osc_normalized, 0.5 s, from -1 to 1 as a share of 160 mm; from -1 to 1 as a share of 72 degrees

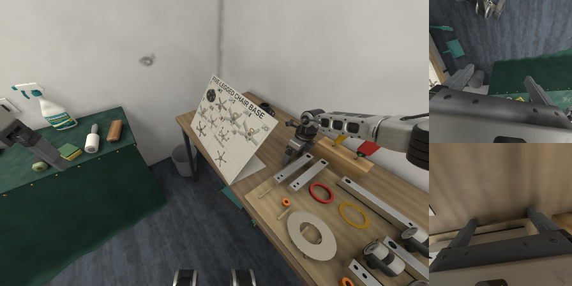R 526 -357 14, -5 -3 -100, 56 -83 -1, 110. L 269 360 298, 0 0 -100, -27 96 0, 110. Base. Head 0 46. Camera 121 0 528, 69 0 -72, 0 -100 0

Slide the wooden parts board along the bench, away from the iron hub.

[-0.103, -0.086, -0.001, 0.000, 0.001, -0.019, -1.00, 0.000, 0.000, 0.000, 0.000, 0.000, 0.000, -1.00, 0.000, 0.001, 0.001, 0.000, 0.000]
